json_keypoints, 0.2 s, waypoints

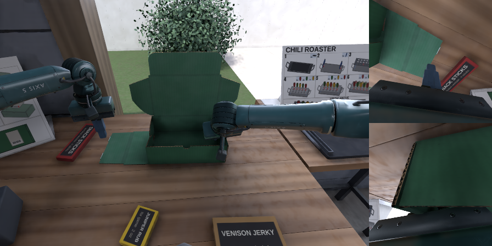R 582 -127 28, 56 -13 -82, -2 98 -17, 24. L 551 266 68, 0 0 -100, -24 97 0, 0. Base. Camera 113 0 450, 79 0 -61, 0 -100 0
{"right": {"points": [514.3, -111.0, 125.6, 582.6, -148.4, 31.6, 581.6, -105.1, 24.0]}, "left": {"points": [550.8, 266.2, 188.5, 548.3, 275.6, 68.4, 553.1, 256.2, 68.5]}, "base": [0.0, 0.0, 0.000]}

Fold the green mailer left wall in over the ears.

{"right": {"points": [514.8, -108.6, 111.5, 584.2, -147.2, 18.9, 583.7, -104.0, 11.0]}, "left": {"points": [552.7, 287.0, 175.5, 552.3, 297.8, 55.5, 553.1, 277.7, 55.4]}, "base": [-0.1, 0.0, 0.000]}
